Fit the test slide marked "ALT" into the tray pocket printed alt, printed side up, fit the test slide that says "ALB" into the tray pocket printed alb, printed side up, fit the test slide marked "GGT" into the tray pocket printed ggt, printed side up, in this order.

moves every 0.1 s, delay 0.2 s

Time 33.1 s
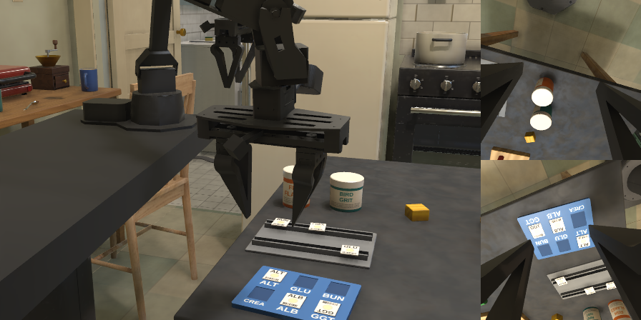C516 R510555384505600505407503536050 L499534487500600501521499598066

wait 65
L500492499
hold
hold
hold
hold
hold
hold
hold
hold
hold
hold
hold
hold
R503487501
hold
hold
hold
hold
hold
hold
hold
hold
hold
hold
hold
hold
hold
hold
hold
hold
hold
hold
hold
hold
hold
hold
hold
hold
hold
hold
hold
hold
hold
hold
hold
hold
hold
hold
hold
hold
hold
hold
hold
hold
hold
hold
hold
hold
hold
hold
hold
hold
hold
hold
hold
hold
hold
hold
hold
hold
hold
hold
hold
hold
hold
hold
hold
done
